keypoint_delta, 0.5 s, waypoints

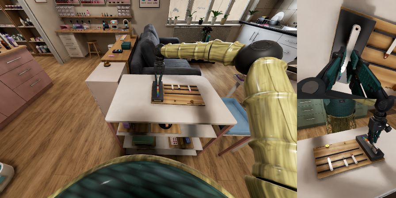R 79 472 684, -1 99 -13, 100 0 -6, 13. Camera 578, 0 70 71, 100 0 0

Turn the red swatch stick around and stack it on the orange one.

R500505498509500503496499503
